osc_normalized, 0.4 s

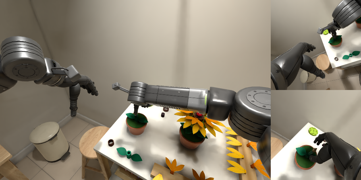R 575 92 944, 9 15 -98, 97 -24 5, 51, tips 15 14 125, 24 79 125, 6 80 125, -10 40 67, -22 39 60. L 416 261 1095, 0 -1 -100, -99 17 0, 96, tips 15 12 123, 21 -106 124, 4 -106 125, -13 -107 122, -28 -104 102. Base. Head 11 32. Camera 108 19 1385, 81 16 -57, 18 -98 -1

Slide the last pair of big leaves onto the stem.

[-0.035, 0.018, 0.220, 0.012, 0.005, 0.000, -0.06, 0.000, 0.000, 0.000, 0.000, 0.000, 0.000, 0.000, 0.000, 0.000, 0.000, 0.000, 0.000, 0.000, 0.000, 0.000, 0.000, 0.000, 0.000, 0.000, 0.000, 0.000, -1.00, 0.000, 0.000, 0.000, 0.000, 0.000, 0.000, 0.000, 0.000, 0.000, 0.000, 0.000, 0.000, 0.000, 0.000, 0.000, 0.000, 0.000, 0.000, 0.000, 0.000]
